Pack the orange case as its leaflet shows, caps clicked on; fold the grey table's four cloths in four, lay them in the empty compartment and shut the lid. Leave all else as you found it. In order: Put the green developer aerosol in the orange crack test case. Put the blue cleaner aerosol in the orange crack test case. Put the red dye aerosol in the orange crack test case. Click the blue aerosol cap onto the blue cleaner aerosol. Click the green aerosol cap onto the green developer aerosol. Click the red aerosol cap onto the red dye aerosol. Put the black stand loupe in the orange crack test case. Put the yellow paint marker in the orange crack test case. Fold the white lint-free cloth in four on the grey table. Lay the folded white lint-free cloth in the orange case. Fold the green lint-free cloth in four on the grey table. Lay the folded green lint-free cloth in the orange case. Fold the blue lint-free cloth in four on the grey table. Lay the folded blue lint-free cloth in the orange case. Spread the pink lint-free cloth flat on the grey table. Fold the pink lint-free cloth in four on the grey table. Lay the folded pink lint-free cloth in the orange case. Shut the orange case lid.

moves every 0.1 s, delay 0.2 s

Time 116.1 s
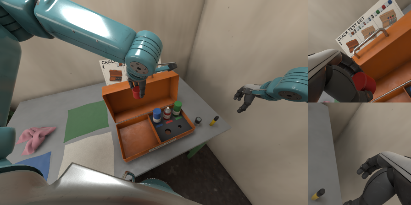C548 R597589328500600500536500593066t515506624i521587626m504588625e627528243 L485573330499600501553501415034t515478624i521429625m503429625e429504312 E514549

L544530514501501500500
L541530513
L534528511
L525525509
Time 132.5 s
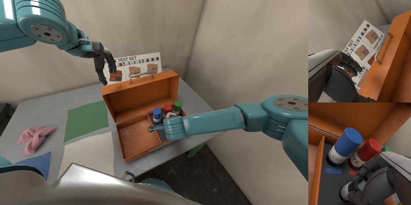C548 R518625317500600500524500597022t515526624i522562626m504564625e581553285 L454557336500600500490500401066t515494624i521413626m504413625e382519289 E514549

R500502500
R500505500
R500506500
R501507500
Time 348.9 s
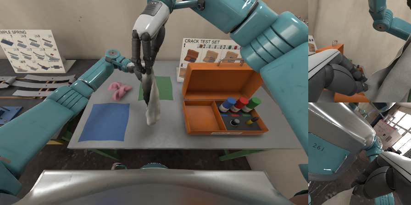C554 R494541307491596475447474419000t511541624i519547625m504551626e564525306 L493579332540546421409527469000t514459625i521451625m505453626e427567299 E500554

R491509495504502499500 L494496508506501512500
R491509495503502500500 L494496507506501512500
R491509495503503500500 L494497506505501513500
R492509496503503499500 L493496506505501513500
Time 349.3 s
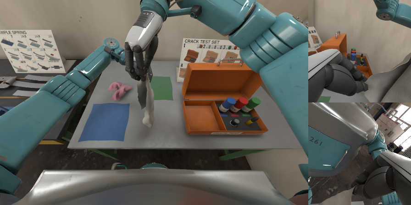C554 R490545305492598481445480419000t511541624i519547625m504551626e564526307 L490578336529558424405512472000t514459625i521451625m505453625e427559302 E500554

R492510496503502499500 L494496506506501512500
R492510496502501499500 L494496506507502510500
R492510496502502499500 L493496504509503507500
R492510496503502499500 L493495504511504503500
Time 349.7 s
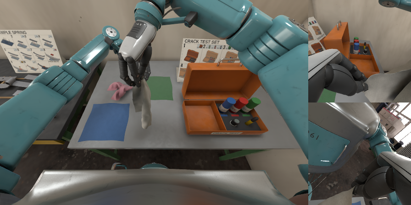C554 R486549303493599485442484421000t511541624i519548625m504551626e563527307 L487577339517568429404496474000t514459625i521450625m505453625e427553304 E500554

R492510496503501499500 L493495503513504501500
R492510496502501499500 L493495503513505500500
R492511496502502499500 L493496502513505500500
R492511497502502499500 L493495502512504500500e485495498
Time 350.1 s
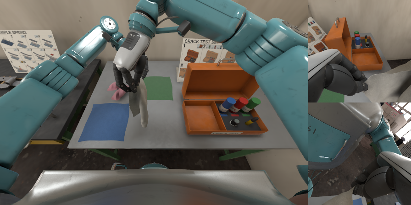C554 R483554301494599489440488421000t511541624i519548625m504551626e562528307 L483576341509579440403494478000t514459625i521450625m505453625e425550304 E500554

R492511497502502499500 L492495501512504500500
R493511496503501499500e497498500 L492495501513505500500
R493510496503501499500 L493495500513505500500
R493510497502502499500 L493495500513505500500
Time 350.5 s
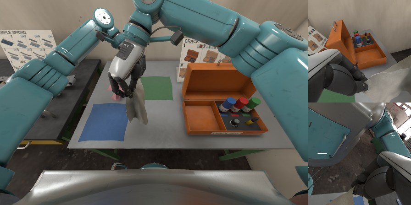C554 R480558300496600492437491423000t511541624i519548625m504551626e560529307 L480574342505589455401497483000t514459625i521450625m505453625e419548303 E500554

R492511497502502499500 L492495500512505500500
R493511497502501499500 L492495501512504500500
R493511496502501499500 L493495500513504500500
R493511496502502499500 L493496500513504501500
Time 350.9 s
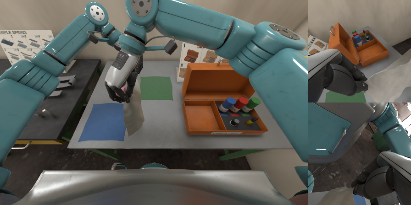C554 R477563299497600495435494424000t511541624i519548625m504551626e559529307 L477573343502596472400499490000t514458625i521450625m505453625e413548301 E500554

R493510497503502499500 L493496500512505501500
R494509498 L494496500510504500500
R494507498502501499500 L495497500508503500500
R496505498 L496498500506502500500
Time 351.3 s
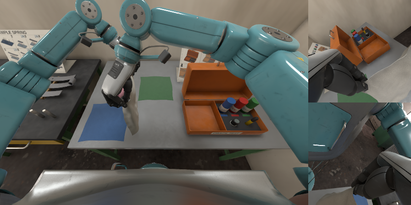C554 R474567297499600498434498425000t511541624i519548625m504551626e557530307 L474571344500600490400500497000t514458625i521450625m505453625e408548299 E500554

R498503499 L498499500504502500500
hold
L500500500
hold
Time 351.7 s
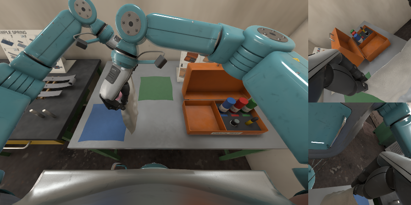C554 R472570297500600500433500426000t511541624i519548625m504551626e555530307 L472570344500600500400500500000t514458625i521450625m505453625e405548298 E500554

hold
hold
hold
hold
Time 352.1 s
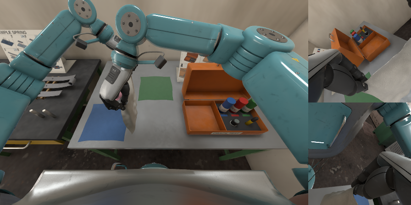C554 R472570297500600500433500426000t511541624i519548625m504551626e555531307 L472570344500600500400500500000t514458625i521450625m505453625e405548298 E500554

hold
hold
hold
hold
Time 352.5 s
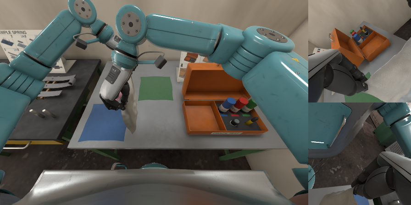C554 R472570297500600500433500426000t511541624i519548625m504551626e555531307 L472570344500600500400500500000t514458625i521450625m505453625e405548298 E500554

hold
hold
hold
hold
